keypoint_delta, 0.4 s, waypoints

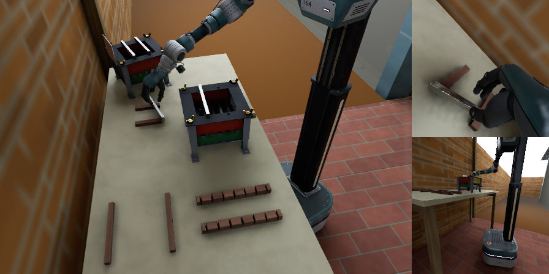R -251 726 1020, -9 99 -6, -88 -11 -46, 22, tips 15 28 125, 24 66 125, 6 65 125, -10 40 66, -22 39 59. Base. Camera 1594, -3 68 73, 100 4 0

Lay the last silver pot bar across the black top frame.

R501535502501500501500500502t500500500r500500499l500500500
